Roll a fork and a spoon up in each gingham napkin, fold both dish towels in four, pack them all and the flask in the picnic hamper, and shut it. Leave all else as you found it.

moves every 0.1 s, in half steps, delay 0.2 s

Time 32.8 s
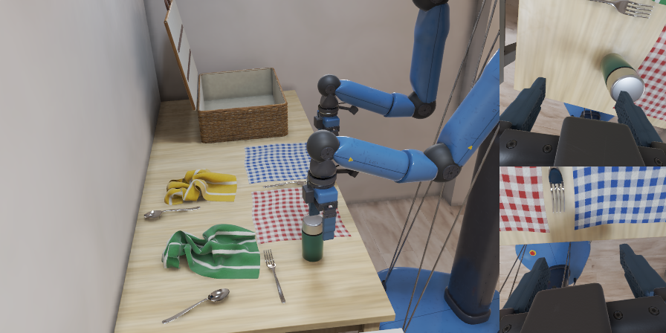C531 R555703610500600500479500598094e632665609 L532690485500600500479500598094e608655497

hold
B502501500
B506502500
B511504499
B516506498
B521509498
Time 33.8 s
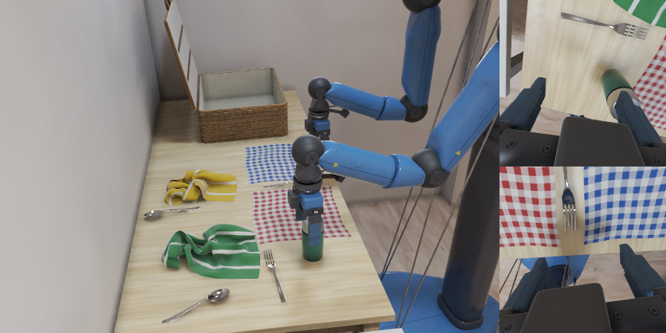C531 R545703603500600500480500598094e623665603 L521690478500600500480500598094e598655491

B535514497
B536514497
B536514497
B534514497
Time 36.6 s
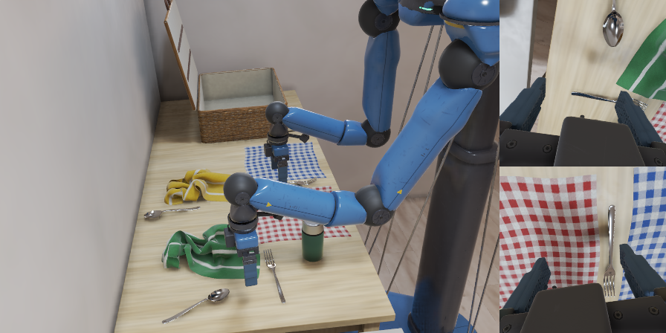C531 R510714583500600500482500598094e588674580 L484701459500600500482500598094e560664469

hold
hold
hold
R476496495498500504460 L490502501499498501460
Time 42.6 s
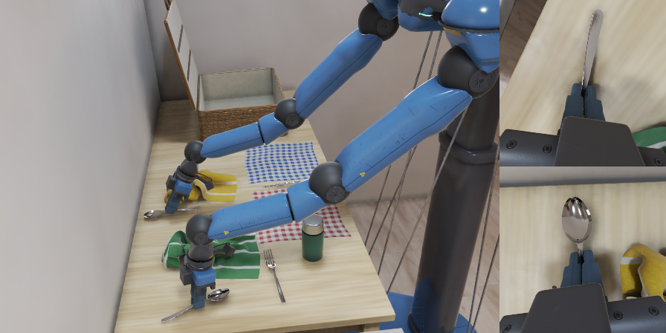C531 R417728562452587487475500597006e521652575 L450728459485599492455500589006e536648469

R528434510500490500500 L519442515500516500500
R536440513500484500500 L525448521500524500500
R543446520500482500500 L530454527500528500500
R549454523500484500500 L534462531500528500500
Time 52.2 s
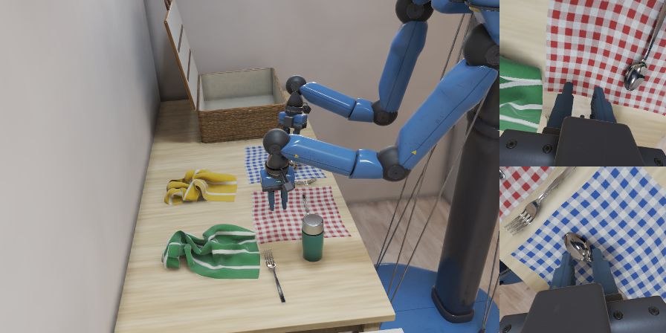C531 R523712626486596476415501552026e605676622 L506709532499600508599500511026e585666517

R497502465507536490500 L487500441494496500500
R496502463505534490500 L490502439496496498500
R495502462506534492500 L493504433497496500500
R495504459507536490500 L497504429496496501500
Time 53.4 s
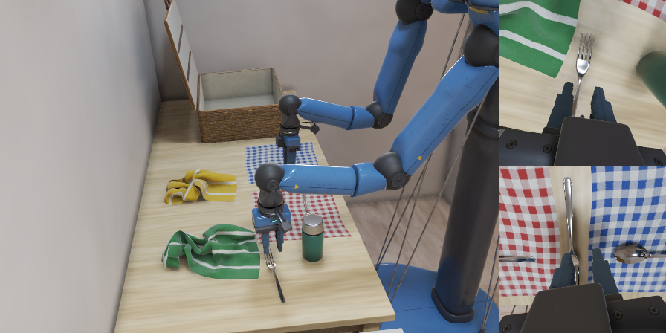C531 R520716601498600500479500598026e599675614 L501714488500600500598500519026e580662502

R502514490499510499500 L501520483
R500504497 L500506494
R500500500500500500500
hold
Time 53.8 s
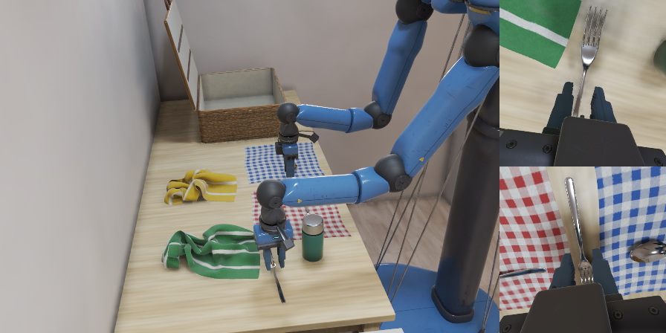C531 R520720597500600500491500600026e597675613 L501720482500600500598500519026e580662499

L501500501
hold
L501500501
hold
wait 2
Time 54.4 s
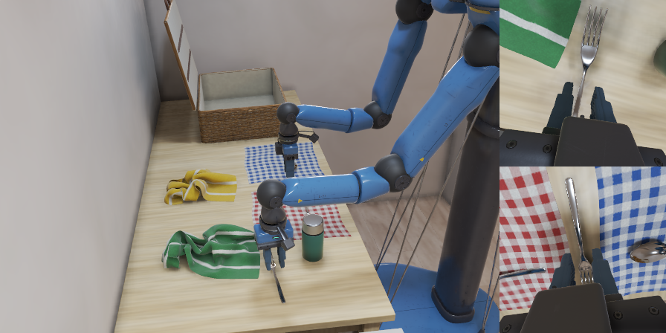C531 R520720597500600500491500600026e597675613 L502720482500600500598500519026e580662499

R500510500 L500510500
R501522499 L501522499
R501534499 L503534500
R500538497 L500538500
R501532499 L500532500
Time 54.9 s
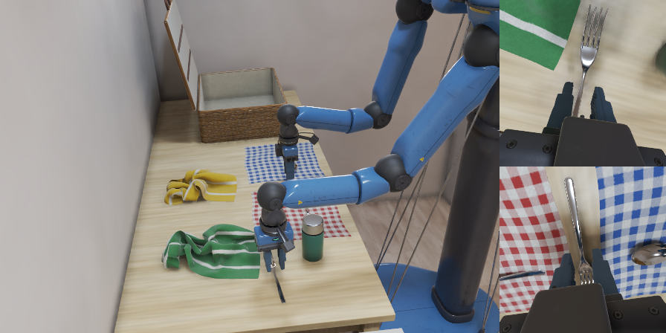C531 R520723597500600500491500600026e598675613 L502723482500600500598500519026e580662499

R501522499 L500522500
R501510499 L503512500
hold
R500500500
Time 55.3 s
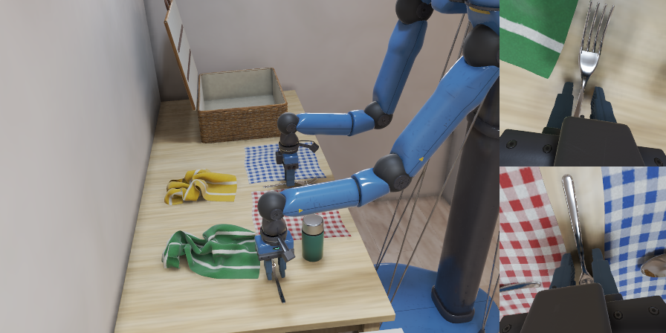C531 R520730597500600500491500600026e598675613 L502730482500600500598500519026e579662499

L500498500
hold
hold
hold
L499498499
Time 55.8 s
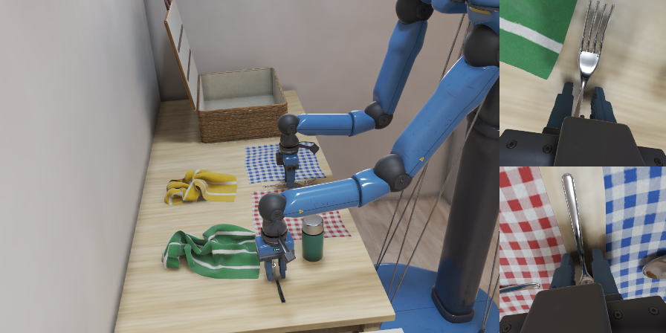C531 R520730597500600500491500600026e598675613 L502730482500600500598500519026e580662499

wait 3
R500498500500500500493 L500500500500500500493
hold
R500500500
hold
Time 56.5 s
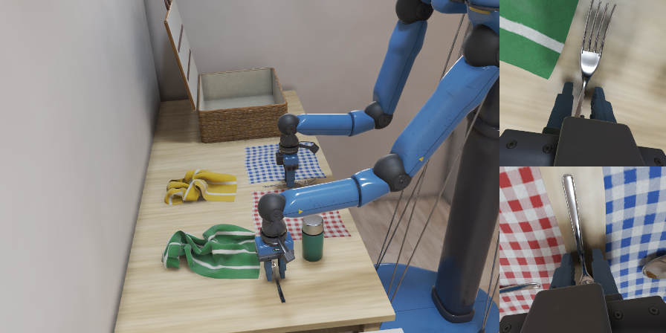C531 R520730597500600500491500600026e598675613 L502730482500600500598500519026e579661499

R500500500500500500493 L501498501500500500493
hold
R500498500500500500495 L500500500500500500494
hold
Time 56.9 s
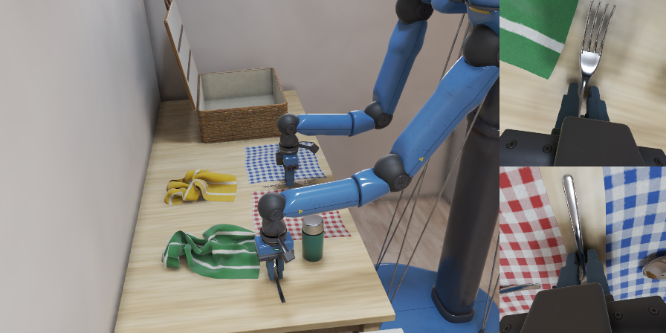C531 R520730597500600500491500600014e598675613 L502730482500600500598500519014e579661499

R500500500500500500497 L500500500500500500497
hold
hold
hold
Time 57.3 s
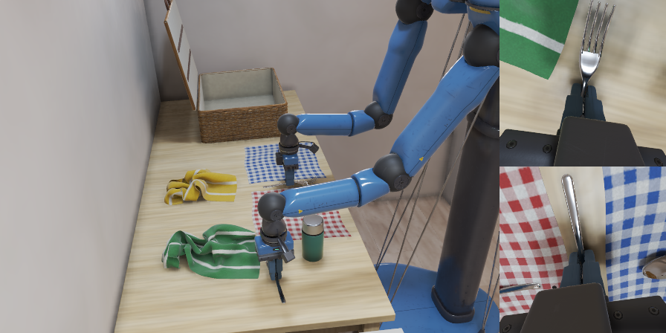C531 R520730597500600500491500600007e598675613 L502730482500600500598500519007e579661499

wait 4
R500470500 L501472504
R499444501500498500500 L502446509
R497440506499490501500 L501440518500502500500
R498450510500482500500 L500448533
R496464520500474500500 L498460554
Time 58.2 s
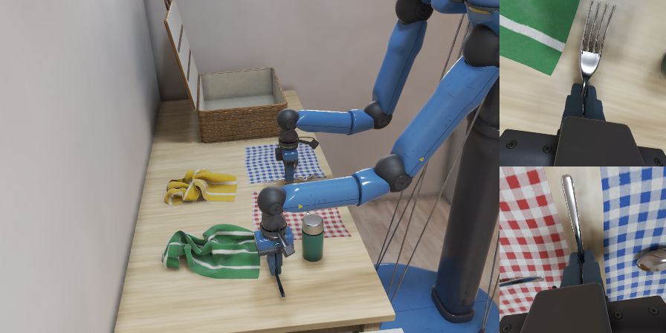C531 R520723597500600500489500599007e597675613 L502723483500600500598500519007e580662500

R493476528500466500500 L497474571500502500500
R491484535500464500500 L497482585
R490488539500464500500 L496486593501504499500
R491490541500464500500 L498490592
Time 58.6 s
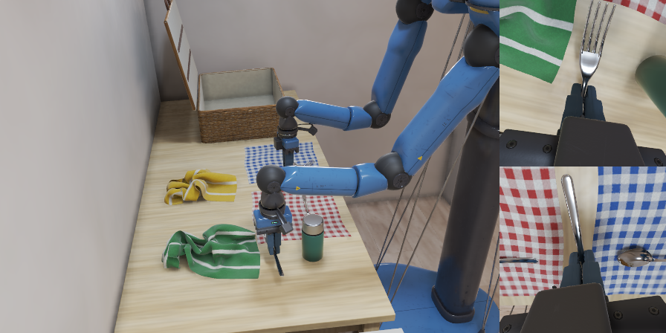C531 R519716601500600500471500596007e596675614 L501715494499600500598501518007e581663504

R491492541503464500500 L499492588500502500500
R491496538503464500500 L501496578500502500500
R494500535500464500500 L503498571500504500500
R494500535500466500500 L506500568500504500500
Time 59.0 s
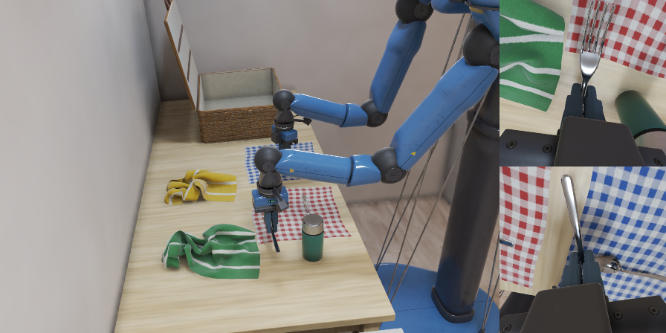C531 R517714610500600500446500584007e594674616 L501713514500600500599500516007e580663512

R494500538500466500500 L507502570503504500500
R494502538500464500500 L509502568503504500500
R496502537501464501500 L510502567500504500500
R496502537501464501500 L513504561500506500500
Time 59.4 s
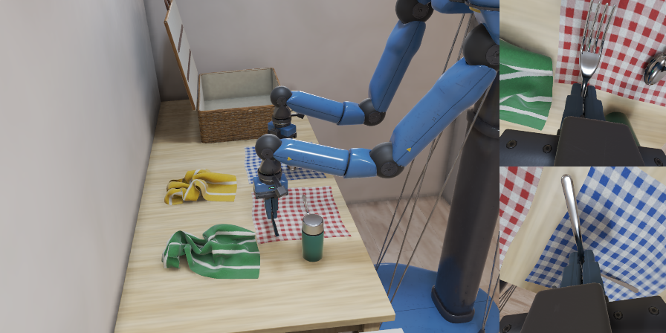C531 R515714618500600500425500566007e593674618 L502713530500600500599500513007e581663518

R498502537500464500500 L516504556
R498502537501464499500 L521504549500504500500
R499504534503464500500 L527506541500506500500
R500508533500464500500 L534512531
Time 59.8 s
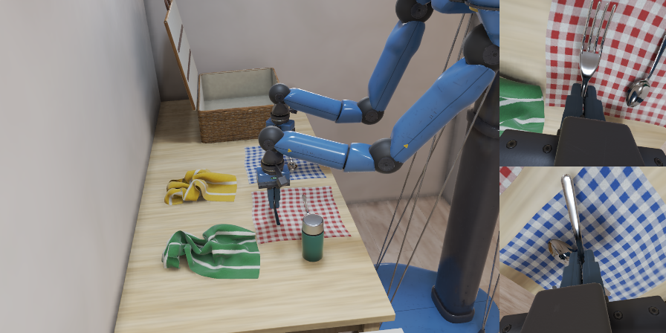C531 R514715626500600499410500543007e592673620 L505714544500600500600500509007e582663523

R503514530500466500500 L543516523501504499500
R506522527501468501500 L550522519503506500500
R509528524500472500500 L553528516501506501500
R508526520500476500500 L548528513500504500500
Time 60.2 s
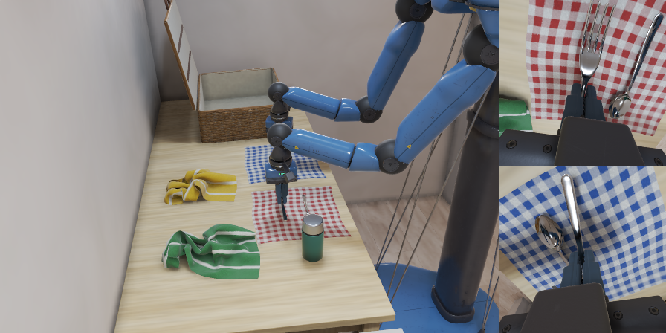C531 R514717633500600500401500517007e592673622 L512717551500600500600500506007e587666525

R505520514501482501500 L538522509
R504512507 L521512505500502500500
R501504501500498500500
hold
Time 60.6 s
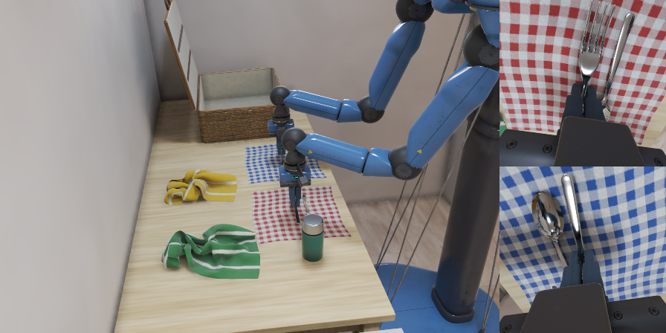C531 R516722638499600500400499498007e594674623 L522722554500600500600500503007e596670524

hold
R500504500 L500504500
R500512500 L503512500
R503518500 L503518500
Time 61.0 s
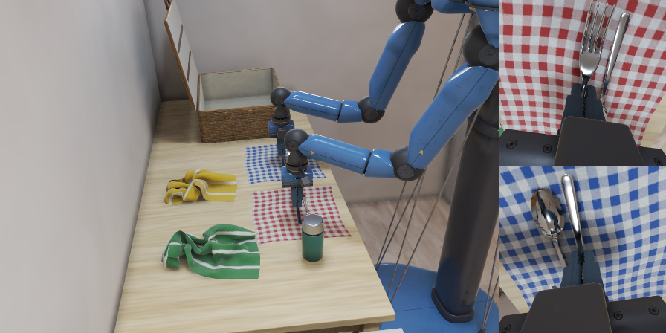C531 R516723638499600500400499497007e594674623 L523723554500600500600500502007e597670524

R506520500 L503520500
R507518502 L506518500499498499500
R510516502501500499500 L508516500
R510512502 L510510502500500500500
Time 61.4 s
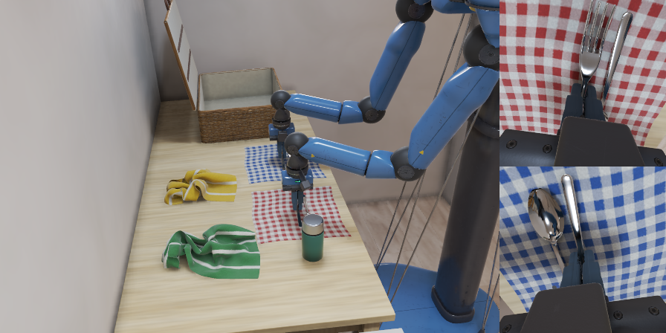C531 R516727638500600500400500497007e595674623 L523727554500600500600500502007e597671524

R508506500 L510506502
R506502500 L506502500
hold
hold
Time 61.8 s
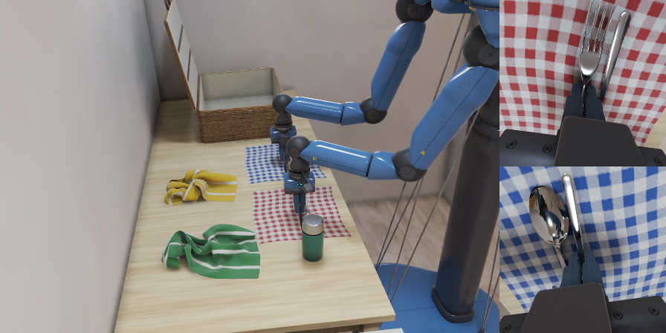C531 R518730639500600500400500497007e596674622 L525729554500600500600500503007e599671524

R500498500500502500508 L500500500500500500508
hold
hold
hold
hold
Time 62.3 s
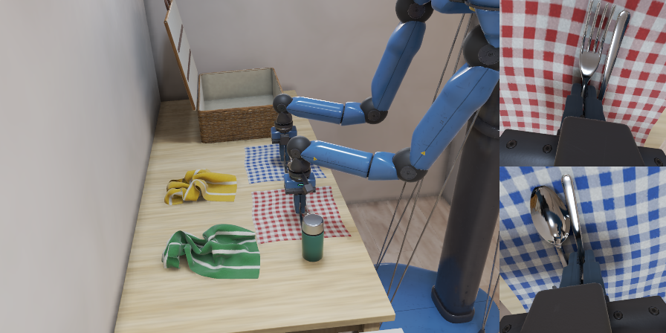C531 R518730639500600500400500498015e597675622 L525730554500600500600500503007e599671523

R500500500
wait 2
R500484500 L500486500
R500470500499498501500 L500470500
R500466500 L500466500
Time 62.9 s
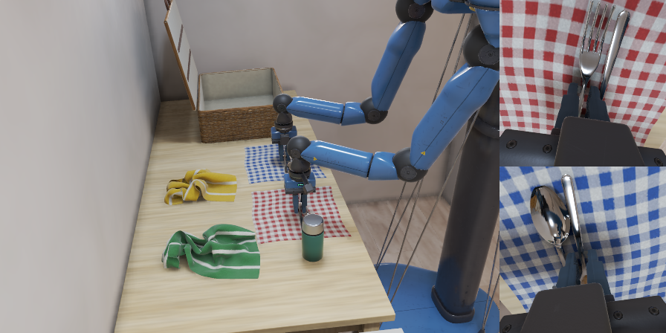C531 R518729639500600500400500498015e597675622 L525729554500600500600500503015e599671523

R501468501 L500470500
R500480500 L500480500
R500494500
hold
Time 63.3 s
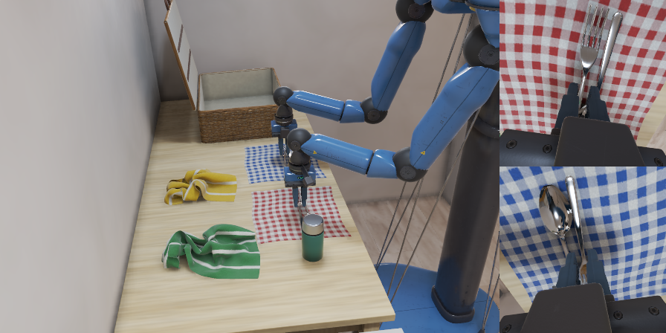C531 R518722639499600500400499497015e596674623 L525722554500600500600500503015e598671524

hold
R509492481500498500519 L507494493501500501519
R520484457 L515488486501498501500
R531480433500498500500 L522486480500496500500
R539480418500496497500 L526484476
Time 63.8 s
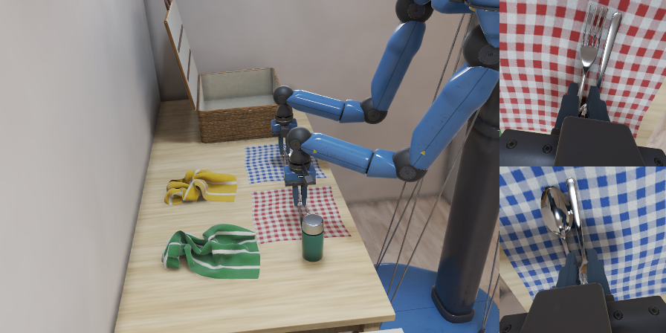C531 R519722637500600500400500497015e597675622 L526722554500600500600500503015e599671523

R543484414500496497500 L531488474501496499500
R542490415500496500500 L532492476501496499500
R540494417500496500500 L532496479500496500500
R542496415499496499500 L533498480500496500500
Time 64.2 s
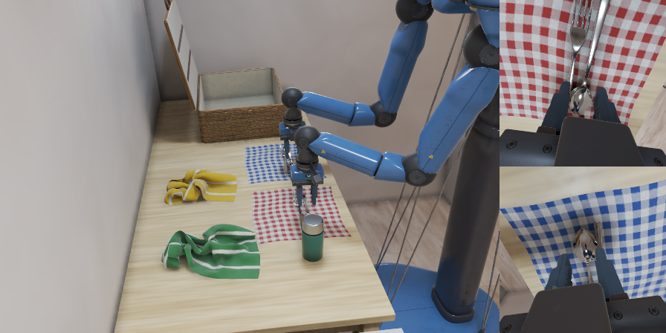C531 R527717621500600500400500494034e604676618 L531719549500600501600500506034e605674520

R543502417 L535502479
R543508417 L538508479
R543518417 L539514480
R543524420 L540520482
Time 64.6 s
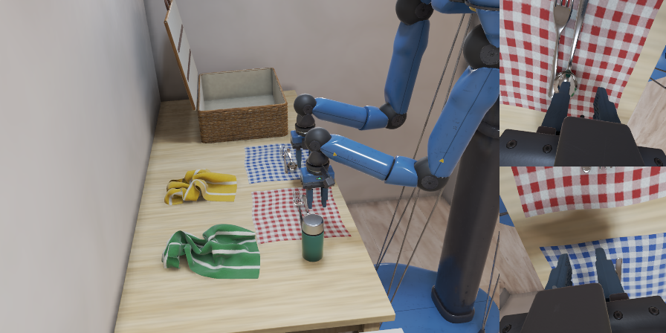C531 R536717602500600501400500492034e612677616 L539718544500600501600500508034e612676517

R540528425 L540524485
R535528435 L537526487
R528526447 L529522490
R521522461 L523516492
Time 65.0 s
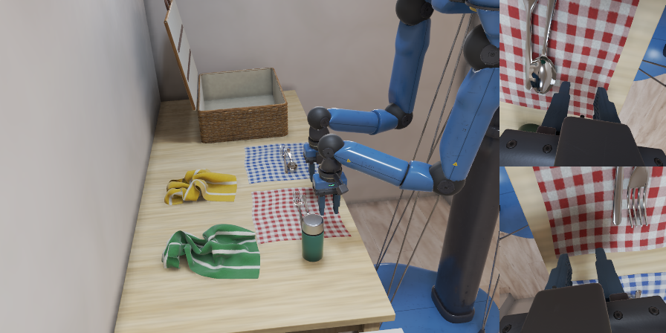C531 R545721585501600501400501492034e617678616 L547722540500600501600500508034e622677513

R511512479 L513510496
L504504499
hold
R500500500
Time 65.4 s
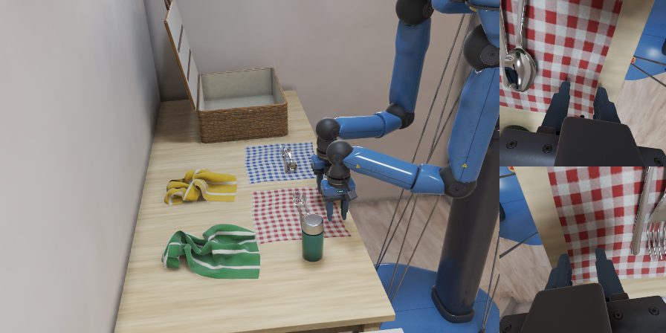C531 R550726576501600501400501492034e618678616 L552726539500600501600500508034e627678511

L500500500
R501508499 L500508500497498500500
R500518500499498501500 L500516500
R500522500 L500520500
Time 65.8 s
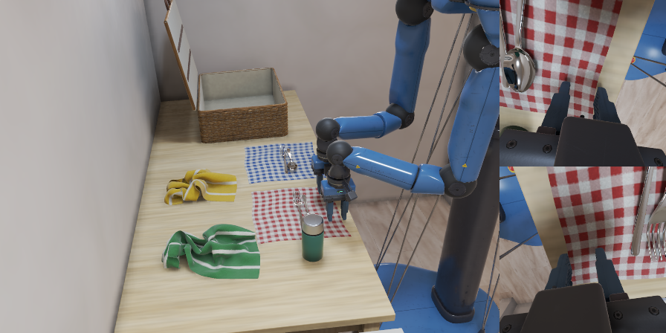C531 R550726576501600500400501492034e618678616 L552726539500600501600500508034e627678511

R500520500 L500518500
R500512500501500501500 L500510500
hold
L500500500
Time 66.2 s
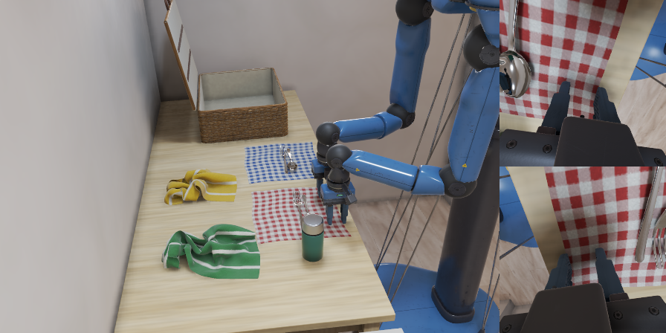C531 R550730576500600499400500491034e618678617 L552730539500600500600500509034e627678511

hold
hold
R500502500 L500502500
R500504500 L500506500
R500504500 L500506500
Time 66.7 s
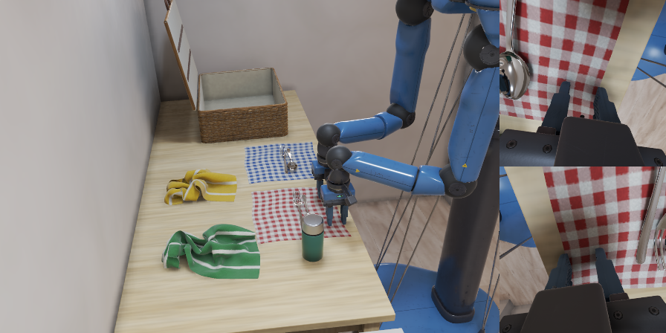C531 R550731576500600500400500491034e619678617 L552731539500600500600500509034e627678511

R500504500 L500508500
R500506500
hold
hold
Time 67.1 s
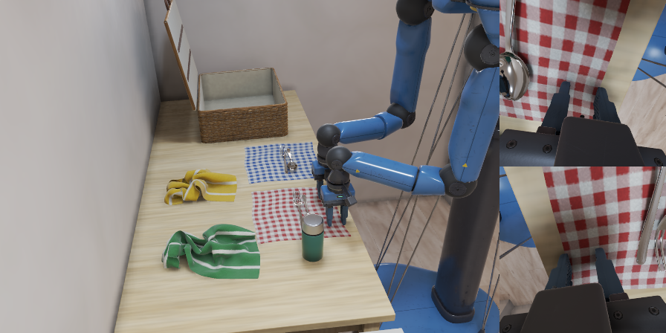C531 R550731576500600500400500491034e618678617 L552731539500600500600500509034e627678511

R500506500500500500497 L500508500500500500497
R500504500 L500506500
hold
R500506500500500500497
L500506500500500500497
R499504501500500500497
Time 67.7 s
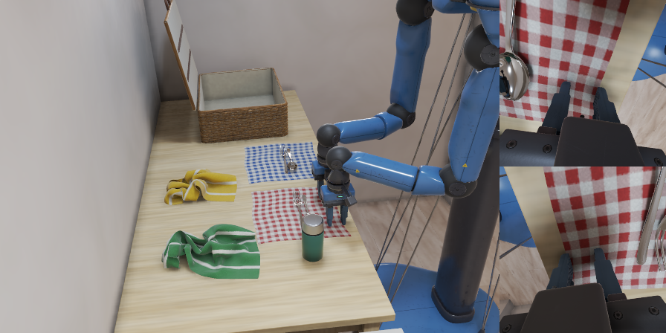C531 R550731576500600500400500491031e618678617 L552731539500600500600500509031e627678511

L500508497500500500497
R500506500499500501497
L500506500499500499497
R499506501500500500497
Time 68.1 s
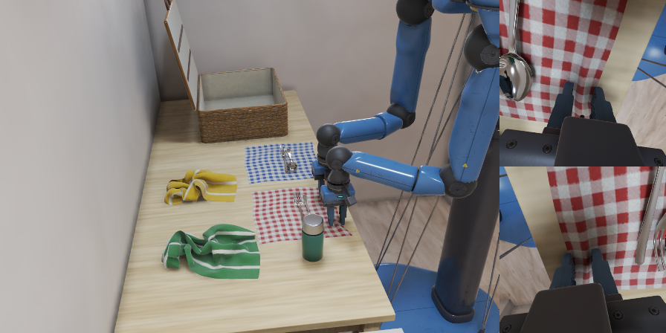C531 R550731576500600500400500491023e619678617 L552731539500600500600500509026e627678511

L499508499500500500497
R499506499500500500497
L501508499500498500497
R499506501500500500497
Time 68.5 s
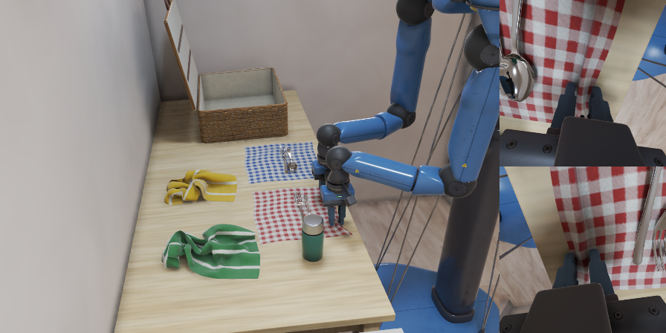C531 R550731576500600500400500491020e619678617 L552731539500600500600500509021e627678511

L501506499500500500497
R499506499500500500497
L499508499499500499497
R499506501500500500497
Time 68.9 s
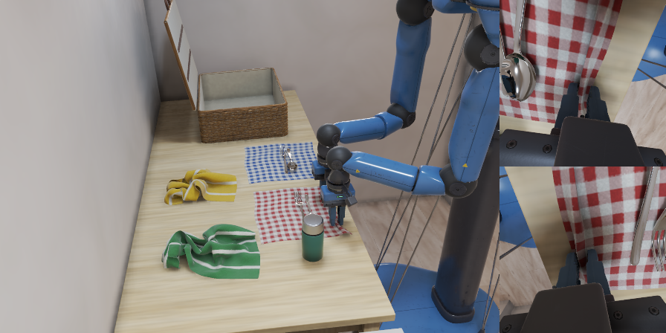C531 R550731576500600500400500491012e619678617 L552731539500600500600500509015e627678511

L500508500500500500497
R500506500500500500497
L501506499500500500497
hold
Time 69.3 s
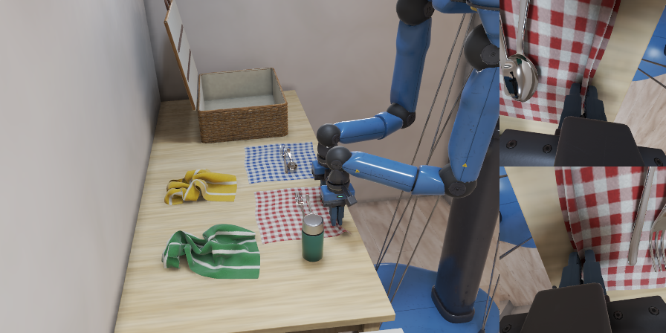C531 R550731576500600500400500491007e619678617 L552731539500600500600500509009e627678511

hold
L499508499
hold
hold
L500506500
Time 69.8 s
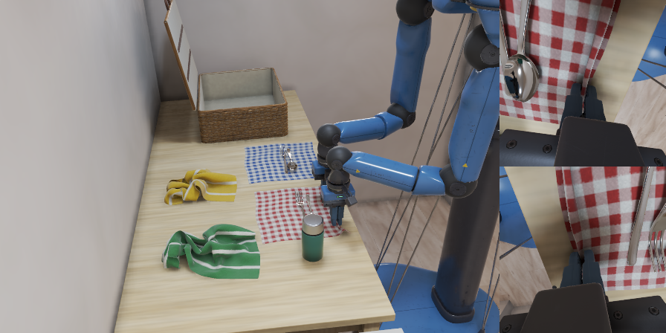C531 R550731576499600500400499491007e619678617 L552731539500600500600500509008e627678511

R499508501
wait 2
R499498501 L499498499
R496488501 L497488497499502499500
R492476500 L493476498
R489468500501502499500 L489470500
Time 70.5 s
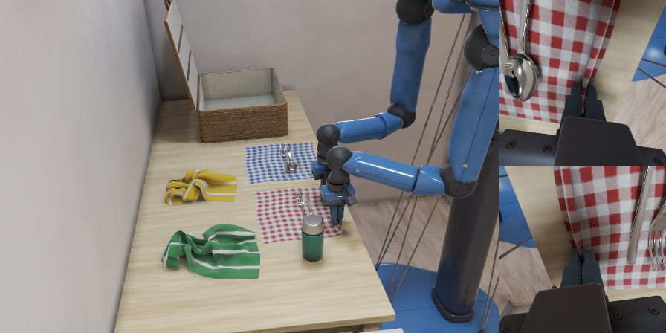C531 R550731576500600500400500491007e619678617 L552731538500600500600500509008e627678511

R486468499502502496500 L487470498500500497500
R482470498502500493500 L485472498500500494500
R476474498502500493500 L477476499500500492500
R470480497500500492500 L472482499502500490500
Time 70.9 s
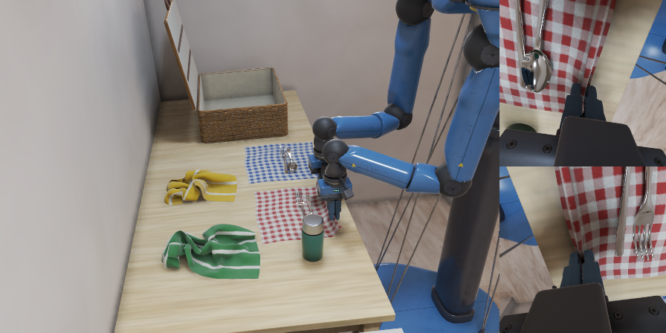C531 R547724576502600500400502492007e616678615 L550724538502600500600498509008e624678512

R468490497500500489500 L470490497502500490500
R468496497500500489500 L473496497500500489500
R470500497502500490500 L473500497500500489500
R469502496502500490500 L470502497500500489500
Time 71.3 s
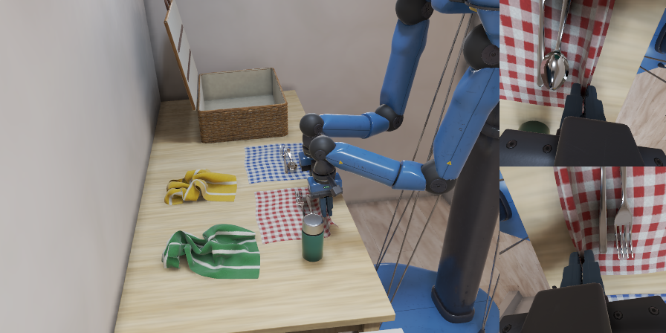C531 R540721575509600501401509492007e607677611 L544721538509600501599491509007e615676515

R468504497500500489500 L472504499500500489500
R469506499500500489497 L473504497500500489500
R473510497502500490500 L476508498500500492500
R476512498502500493500 L479510498502500493500
